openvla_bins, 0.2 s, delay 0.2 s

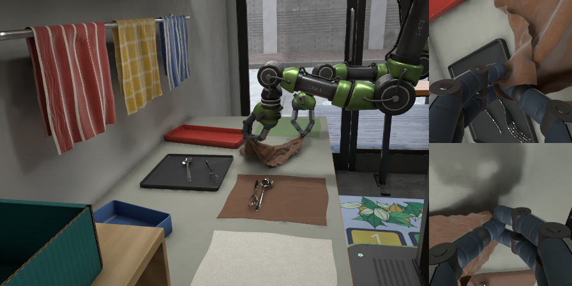R 342 -43 1438, -2 100 -3, 96 1 -29, 0, tips 0 -4 145, 12 2 148, -12 0 146. L 117 -25 1261, -42 57 71, 56 78 -29, 0, tips 0 7 146, 12 -3 147, -12 -2 147. Base. Camera 515, -6 -94 -33

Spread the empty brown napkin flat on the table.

128 128 128 128 128 128 0 128 128 128 128 128 128 128 128 128 128 128 128 128 128 128 0 128 128 128 128 128 128 128 128 128 128 128 128
